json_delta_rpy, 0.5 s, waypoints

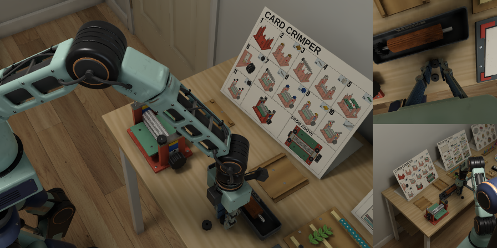R 456 -365 26, 1 -1 -100, -3 -100 1, 24. Base. Camera 63 -766 1104, 35 51 -78, 83 -56 1

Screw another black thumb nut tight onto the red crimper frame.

{"arm": {"position": {"x": 0.4, "y": 7.0, "z": 67.1}, "rotation": {"roll": 0.1, "pitch": 0.2, "yaw": 2.5}, "grip": 0.00}, "base": {"forward": 0.1, "left": -0.1, "turn_left": 0.0}}
